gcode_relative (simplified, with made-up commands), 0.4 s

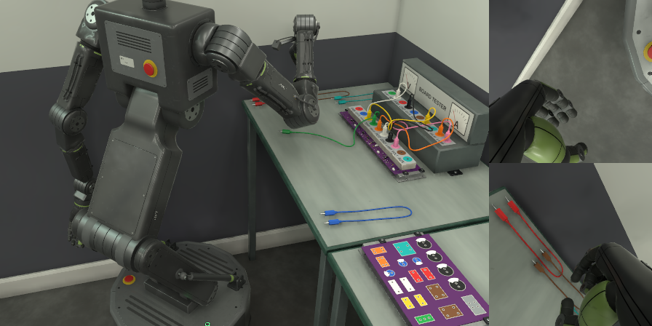R 529 -188 955, 19 -26 -95, 61 79 -9, 12, tips 17 28 107, 17 66 108, 6 43 74, -10 41 66, -22 39 59. L -161 304 439, -69 -32 -65, -40 -58 71, 36, tips 15 -21 124, 21 -72 126, 4 -73 125, -12 -73 122, -27 -75 109. Base. Camera -943 -932 1668, 69 47 -55, 56 -83 -1

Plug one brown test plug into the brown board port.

T1 G91 G1 X-1.7 Y-0.3 Z0.9 A0.0 B-0.1 C0.0 S12.4
T2 G91 G1 X-0.9 Y0.2 Z-0.8 A0.0 B-0.1 C0.0 S36.6
M100 (base) -5.6 27.2 3.5
